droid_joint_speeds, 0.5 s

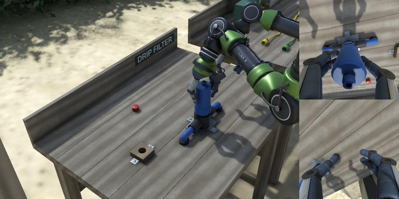R joints -22 4 99 29 -76 132, 485 -4 129, 0 0 -100, -34 -94 0, 54, tips 0 -36 146, 12 34 147, -12 35 147. L joints -15 -3 109 -42 -109 -92, 434 197 139, 0 0 -100, 8 100 0, 49, tips 0 34 146, 12 -33 147, -12 -32 147. Torso joints 760. Camera -215 913 847, 64 -48 -60, -63 -78 -6

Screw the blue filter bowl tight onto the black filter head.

[0.00, 0.00, 0.00, 0.00, 0.00, 0.00, 0.57, 0.000, 0.000, 0.000, 0.000, 0.000, 0.000, 0.000, 0.000, 0.000, 0.07, -0.28, 0.27, 0.34, 1.00, -1.25, 0.75, 0.000, -0.031, -0.011, 0.000, 0.024, -0.006, 0.000, 0.025, -0.006, 0.000]
